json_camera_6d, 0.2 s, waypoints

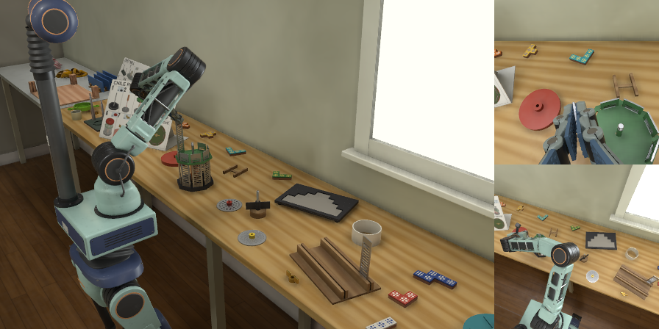R -278 -183 2056, 37 37 85, 87 19 -46, 2. Base. Camera 1809, -2 -91 -42
{"arm": {"position": [-0.278, -0.183, 2.056], "rotation": [0.328, -0.909, 0.257, 0.871, 0.185, -0.456], "gripper": 0.002}, "base": [0.000, 0.000, 0.000]}

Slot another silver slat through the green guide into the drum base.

{"arm": {"position": [-0.278, -0.163, 2.065], "rotation": [0.327, -0.909, 0.257, 0.871, 0.184, -0.455], "gripper": 0.000}, "base": [0.000, 0.000, 0.000]}
